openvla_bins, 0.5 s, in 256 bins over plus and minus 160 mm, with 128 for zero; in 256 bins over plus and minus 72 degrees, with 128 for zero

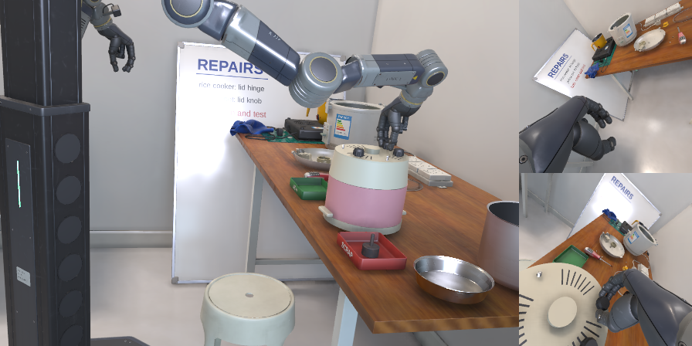R 339 -77 1285, -9 96 28, -16 -29 94, 22, tips 15 29 124, 24 65 125, 7 66 126, -10 40 66, -22 39 59. L -440 -336 1545, -9 96 28, -60 17 -78, 23, tips 15 -28 124, 24 -66 126, 7 -66 125, -10 -40 66, -22 -39 60. Base. Camera 460, 9 -96 -28

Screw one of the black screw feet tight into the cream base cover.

128 128 128 126 152 135 8 128 137 125 128 123 126 128 124 126 128 128 123 129 128 125 128 128 128 128 128 128 62 128 128 128 128 128 128 128 128 128 128 128 128 128 128 128 128 128 128
